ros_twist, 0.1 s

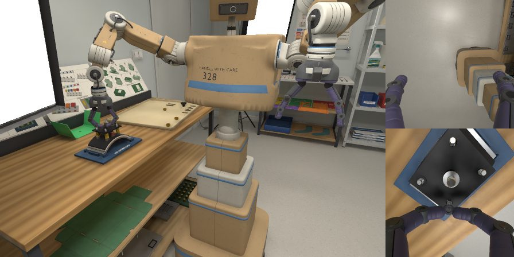R 378 -447 125, 0 0 -100, -64 77 0, 9, tips 0 -14 131, 0 11 130. L 389 332 285, 0 0 -100, 0 -100 0, 126, tips 0 75 146, 0 -74 147. Base. Camera 1020 303 485, -83 -41 -38, -44 90 -2

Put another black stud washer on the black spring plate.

right_twist: {linear: {x: -0.001, y: 0.000, z: -0.010}, angular: {x: 0.00, y: 0.00, z: 0.00}}
right_gripper: {position: 0.000}
right_thumb: {thumb_x: 0.000, thumb_y: 0.000, thumb_z: 0.000}
right_index: {index_x: 0.000, index_y: 0.000, index_z: 0.000}
left_twist: {linear: {x: 0.000, y: 0.000, z: 0.000}, angular: {x: 0.00, y: 0.00, z: 0.00}}
left_gripper: {position: 0.126}
left_thumb: {thumb_x: 0.000, thumb_y: 0.000, thumb_z: 0.000}
left_index: {index_x: 0.000, index_y: 0.000, index_z: 0.000}
cmd_vel: {linear: {x: 0.000, y: 0.000}, angular: {z: 0.00}}
